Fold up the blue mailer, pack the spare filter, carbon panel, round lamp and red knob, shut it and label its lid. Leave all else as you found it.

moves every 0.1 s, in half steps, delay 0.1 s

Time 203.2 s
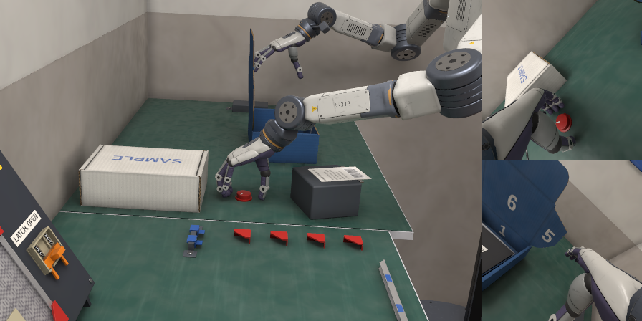C519 R533589713486599497403486481096t515473615i521620616m504620616r487621612l472615594e637565749 L509626561500600500596500471061t515491625i521416626m504415625r488415622l473416611e599551513

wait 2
Lt500489500i500511500m500512500r500512500l499505499
Lt500488500i500512500
Lt500489500i500512500m500512500r500512500
Lt500490500i500513500m500513500r500512500l500506499
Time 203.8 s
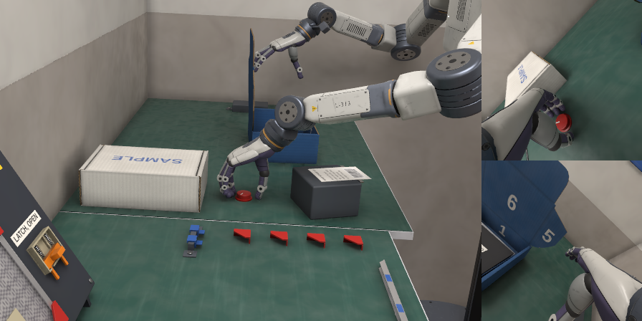C519 R533589713486599497403486481096t515473615i521620616m504620616r487621612l472615594e637565749 L509626561500600500596500471039t515481625i521427626m504427626r488426622l473421610e599551513

Lt500489500i500511500m500511500r500511500l500509499
Lt500490500i500506500m500506500r500506500l500510500
Lt500498499i500502499m500501499r500507500l500512500
Lt500494497i500503498m500502498
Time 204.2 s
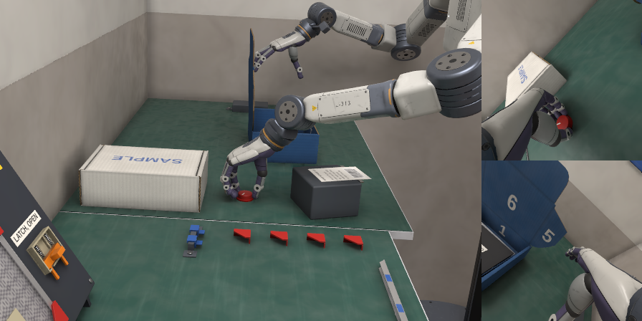C519 R533589713486599497403486481096t515473615i521620616m504620616r487621612l472615594e637565749 L509626561500600500596500471026t516475625i521436626m504433626r488436622l472432610e599551513

Lt500492497i499505498m500504498
Lt500489498i499506499m500506499r500503500l500503500
hold
Li500505499
Lt501489497m501506498
L502496502t501487496i500507498
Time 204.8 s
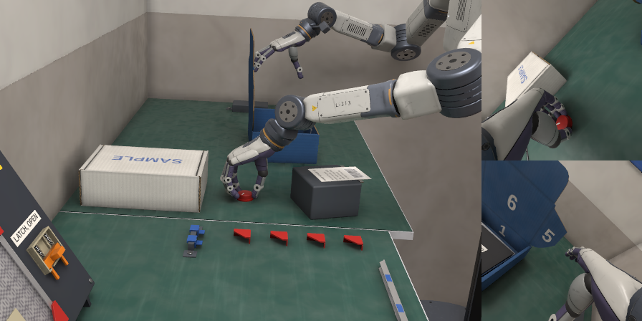C519 R533589713486599497403486481096t515473615i521620616m504620616r487621612l472615594e637565749 L509626561500600500596500471024t515474625i521437625m503434626r488442622l473439610e599551513

L510468519t501486496m501507497
L521438540t500489497i500506498
L532430565t500491498i500504499m500506498
L540440582500498500500t500490498i499505499e494494501
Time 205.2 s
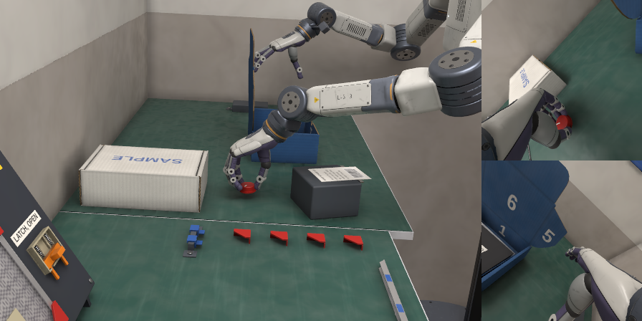C519 R533590713486599497403486481096t515473615i521620616m504620616r487621612l472615594e637565749 L512618566500600500596500472024t515474624i521438625m504434626r488442622l473439610e600549511

L542454592t501488497m500507497e487502512
L540462596t501487497i499507498e482510520
L541468600e476518531
L539472600500498500500e471520540
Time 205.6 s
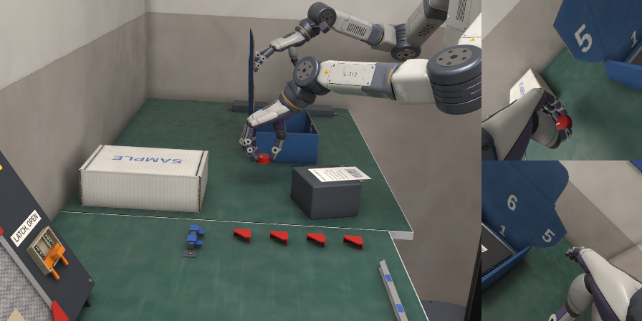C519 R533590713486599497403486481096t515473615i521620616m504620616r487621612l472615594e637566749 L522608587500600500596500473024t515474624i521438625m503434626r488442622l473439610e597551515

L537478604i500506498
L535484604
L535490606t500489498i500505499
L531494605500498498500t500490498i500504499m501506498
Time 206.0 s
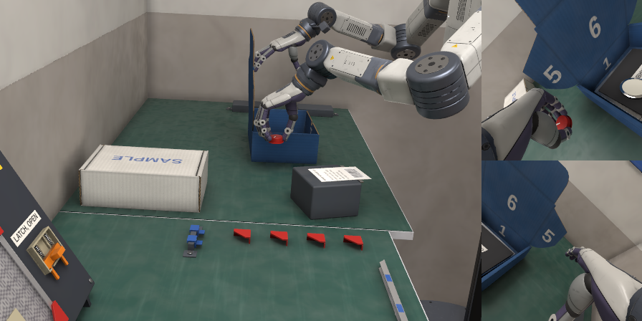C519 R533589713486599497403486481096t515473615i521620616m504620616r487621612l472615594e637566749 L530604609500600500596500473024t515474624i521438625m503434626r488442622l473439610e590556527

L529494607t500491498e464524581
L526496608500498500500e465520587
L522498608e467518593
L518500609500498500500e474518598
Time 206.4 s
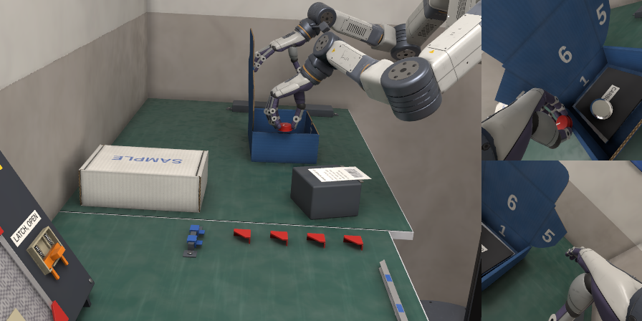C519 R533590713486599497403486481096t515473615i521620616m504620616r487621612l472615594e637566749 L535603628500600500597500475024t515474624i521438625m504434626r488442622l473439610e583561545

L514500611e476512602
L510498612500498500500e479506607
L501494609e483498607
L495492603e489494602
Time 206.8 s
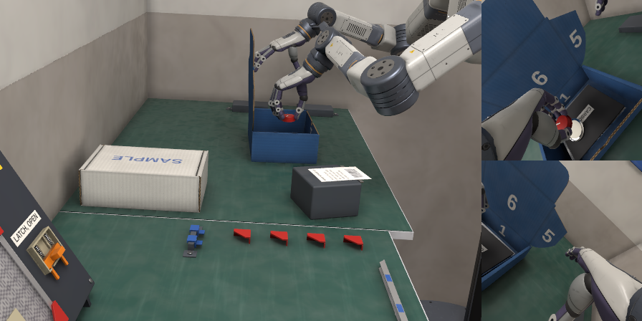C519 R533590713486599497403486481096t515473615i521620616m504620616r487621612l472615594e637566749 L537603651500600500597500476024t515474624i521438625m504434626r488442622l473439610e579563566

L494494567e494494567
L497498527t500488497i499505498e497498527
Lt500490498i499504499e498498502
Lt500491498
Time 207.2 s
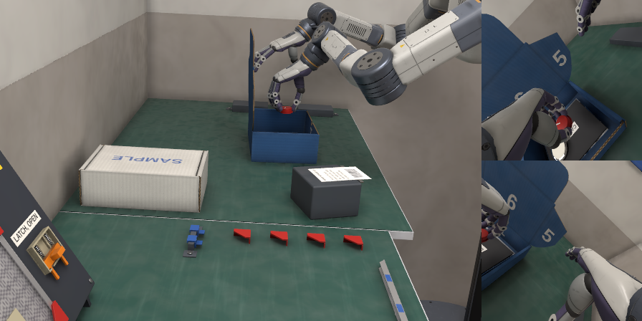C519 R533590713486599497403486481096t515473615i521620616m504620616r487621612l472615594e637566749 L537602663500600500597500476024t515474624i521438625m504434626r488442622l473439610e578562575

Lt501491498
L500522500
L500558498
L501580494500498500500
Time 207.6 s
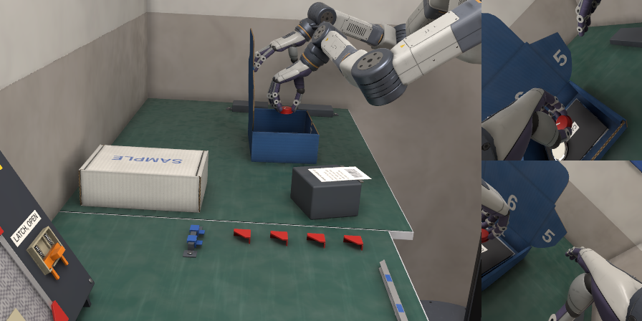C519 R533589713486599497403486481096t515473615i521620616m504620616r487621612l472615594e637566749 L537605663500600500597500476024t515474624i521437625m504434626r488442622l473439610e580564575

L501578496
L502560498
L500538500e506508501
L500522502
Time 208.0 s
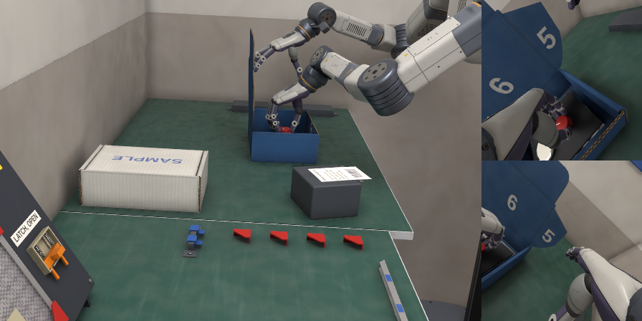C519 R533590713486599497403486481096t515473615i521620616m504620616r487621612l472615594e637566749 L537619662500600500597500477024t515474624i521437625m504434626r488442622l473439610e583568575

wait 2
Lt500489498
Lt500491498
Lt500493499i500503499m500504499
Lt500498500i500501500m500502500
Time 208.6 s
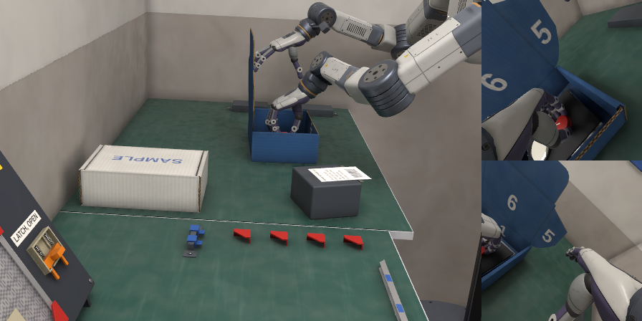C519 R533589713486599497403486481096t515473615i521620616m504620616r487621612l472615594e637566749 L537621662500600500597500477024t516475624i521438625m504434626r488442622l473439610e583568575

Lt500501500i500499500m500499500r500499500l500499500
Lt500503500i500497500m500496500r500496500l500496500
Lt500505500i500495500m500494500r500494500l500494500
Lt500508500i500487500m500490500r500487500l499485500
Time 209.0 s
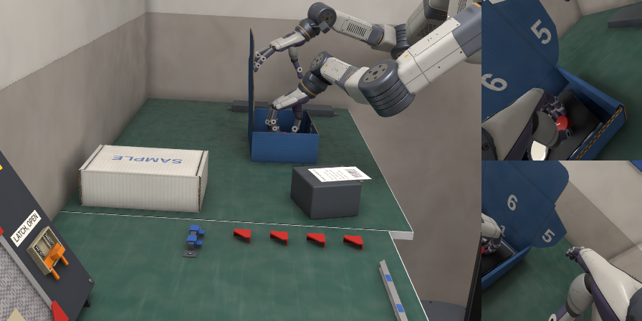C519 R533590713486599497403486481096t515473615i521620616m504620616r487621612l472615594e637566749 L537621662500600500597500477030t515478625i521435625m504431626r488438622l473436610e583568575

Lt500504500i500490500m500493500l500487500
Lm500496500r500490500
Lr500494500
hold
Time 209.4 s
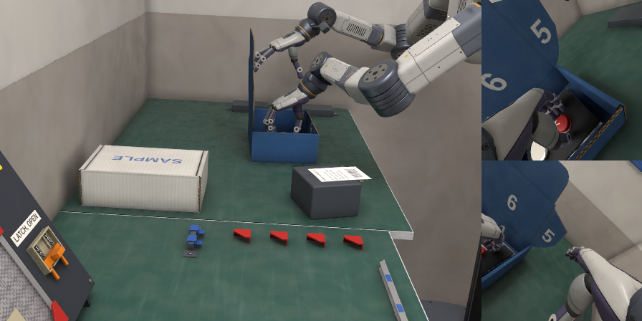C519 R533589713486599497403486481096t515473615i521620616m504620616r487621612l472615594e637566749 L537621662500600500597500477043t515482625i521425625m504424626r488427622l473423610e583568575

L500498500
L500490500
L500482500
L500486500
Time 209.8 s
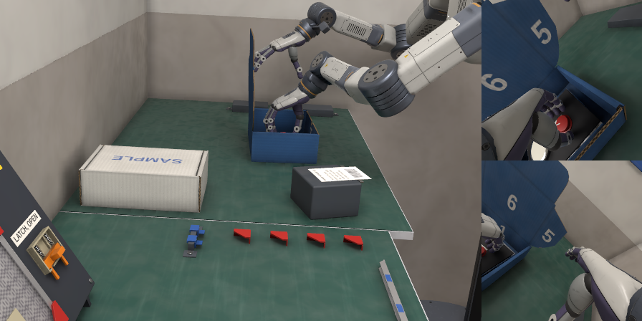C519 R533589713486599497403486481096t515473615i521620616m504620616r487621612l472615594e637566749 L537620662500600500597500477043t515482625i521425625m504424626r488424622l473423610e583568575

hold
hold
R496468480500502500500t500503502i500491505m500494504r500494504l500494505 L500456500
R493436461500504502500t500512507i500485509m500488508r500488508l500489508 L500416498500504500500
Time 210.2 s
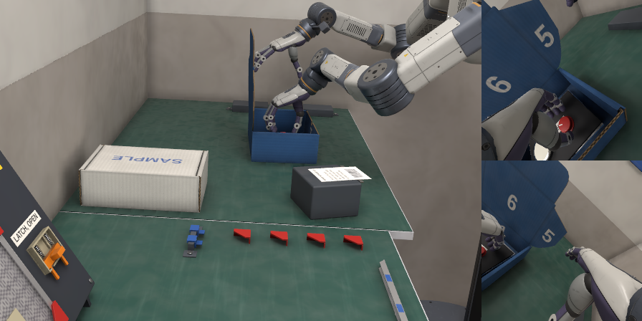C519 R533589713487599497403486481096t515474615i521620616m504620616r487621613l472615594e636566748 L537618662500600500597500477043t515482625i521425625m504424626r488424622l473423610e582567575

R488418449i500486508r500488508l500489508 L500416482500516500500e475468465
R487422447500504502500t500509505i500486505m500488505r500488505l500487508 L501450462500532500500e480472436
R485422445500504502500t500505502i500486502m500488502r500487502l499490505 L502476447502548502500e489474409
R483426444500504502500t500513503m500488501r500488501l500490505 L501494439502558502500
